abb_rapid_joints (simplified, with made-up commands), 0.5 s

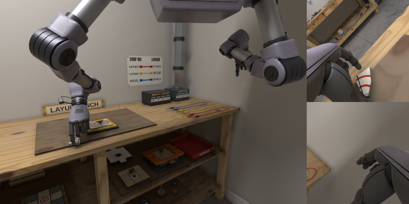R joints -24 12 139 -31 -81 52, 329 -402 293, 20 -20 -96, 64 -71 28, 96, tips 15 -12 123, 26 105 124, 5 106 125, -16 106 122, -40 102 103. L joints -32 35 101 44 -104 -162, 84 455 31, -2 0 -100, 98 21 -2, 40, tips 15 -8 125, 24 -84 126, 5 -43 74, -11 -40 66, -27 -37 59. Torso joints 751. Base. Camera -588 186 338, 97 -8 -23, -9 -100 0
T_ROB_R: MoveAbsJ [-24.0,12.1,139.0,-30.8,-81.1,51.7], v10, fine, tool0;
T_ROB_R: g_MoveTo 96.0;
T_ROB_R: Set_thumb [15.0,-12.0,123.1];
T_ROB_R: Set_index [25.9,105.4,124.4];
T_ROB_R: Set_middle [5.0,106.3,125.3];
T_ROB_R: Set_ring [-16.1,106.2,121.7];
T_ROB_R: Set_little [-39.7,102.0,103.2];
T_ROB_L: MoveAbsJ [-32.0,34.8,101.4,43.7,-103.9,-161.7], v10, fine, tool0;
T_ROB_L: g_MoveTo 40.5;
T_ROB_L: Set_thumb [14.7,-8.3,124.6];
T_ROB_L: Set_index [23.9,-84.5,125.8];
T_ROB_L: Set_middle [5.0,-43.0,73.7];
T_ROB_L: Set_ring [-11.3,-39.9,65.8];
T_ROB_L: Set_little [-27.0,-37.2,59.2];
Set_torso [750.5];
Set_base [0.0,0.0,0.0];

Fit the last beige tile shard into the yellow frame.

T_ROB_L: MoveAbsJ [-31.3,33.8,99.9,42.4,-103.7,-162.7], v20, fine, tool0;
T_ROB_L: g_MoveTo 35.8;
T_ROB_L: Set_thumb [14.7,-12.2,124.5];
T_ROB_L: Set_index [23.4,-81.0,125.8];
T_ROB_L: Set_middle [5.0,-43.1,73.5];
T_ROB_L: Set_ring [-11.4,-39.9,65.9];
T_ROB_L: Set_little [-27.3,-37.5,58.7];
Set_base [0.0,-0.1,0.0];
